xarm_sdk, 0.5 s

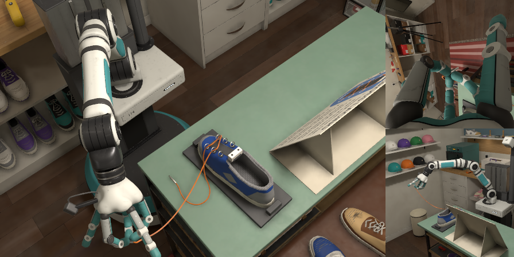R 703 -367 239, 57 -31 -76, -22 83 -51, 4, tips 0 -9 132, 102 -33 139, 7 8 133, -6 8 133, -101 -33 139. Base. Camera 1087 -420 1114, -48 33 -81, 66 75 -8
arm.set_servo_cartesian([702.8, -366.8, 238.7, -146.0, 23.8, -149.7])
arm.set_gripper_position(22)
arm.move_thumb(0.0, -9.5, 132.4)
arm.move_index(102.1, -32.9, 138.5)
arm.move_middle(6.6, 8.0, 132.9)
arm.move_ring(-6.3, 8.0, 133.4)
arm.move_little(-100.9, -32.8, 139.3)
base.move(0.0, 0.0, 0.0)

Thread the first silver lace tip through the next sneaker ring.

arm.set_servo_cartesian([787.7, -252.7, 290.1, -146.5, 35.7, -149.5])
arm.set_gripper_position(0)
arm.move_thumb(0.0, -7.4, 131.2)
arm.move_index(101.7, -32.8, 138.8)
arm.move_middle(3.7, 5.2, 129.8)
arm.move_ring(-4.0, 5.7, 131.3)
arm.move_little(-102.4, -33.3, 138.8)
base.move(0.0, 0.1, 0.0)
